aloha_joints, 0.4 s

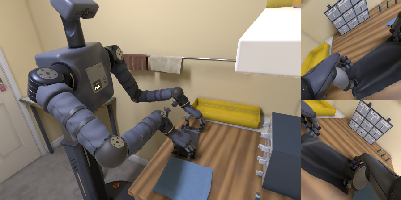R joints 60 19 -96 99 21 -74 95, 502 20 157, 1 10 -99, 100 0 1, 46, tips 15 17 124, 21 77 125, 4 77 125, -13 77 122, -27 80 109. L joints 9 23 -13 104 23 -69 13, 532 216 155, 0 -11 -99, -99 12 -2, 46, tips 15 -17 124, 22 -77 126, 4 -78 126, -13 -78 122, -28 -79 109. Torso joints 830. Base. Camera 608 -654 768, -32 84 -44, 95 31 -8
[0.165, 0.395, -0.223, 1.816, 0.406, -1.202, 0.228, 0.48, 0.015, -0.017, 0.124, 0.022, -0.077, 0.126, 0.004, -0.078, 0.126, -0.013, -0.078, 0.122, -0.028, -0.079, 0.109, 1.052, 0.335, -1.667, 1.727, 0.367, -1.290, 1.657, 0.48, 0.015, 0.017, 0.124, 0.021, 0.077, 0.125, 0.004, 0.077, 0.125, -0.013, 0.077, 0.122, -0.027, 0.080, 0.109, 0.830, 0.000, 0.000, 0.000]

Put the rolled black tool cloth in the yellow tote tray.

[0.163, 0.392, -0.226, 1.797, 0.404, -1.184, 0.223, 0.48, 0.015, -0.017, 0.124, 0.021, -0.077, 0.126, 0.004, -0.078, 0.126, -0.013, -0.078, 0.122, -0.028, -0.079, 0.109, 1.041, 0.330, -1.671, 1.711, 0.355, -1.278, 1.659, 0.48, 0.015, 0.016, 0.124, 0.021, 0.077, 0.125, 0.004, 0.078, 0.125, -0.013, 0.078, 0.122, -0.027, 0.080, 0.109, 0.830, 0.000, 0.000, 0.000]
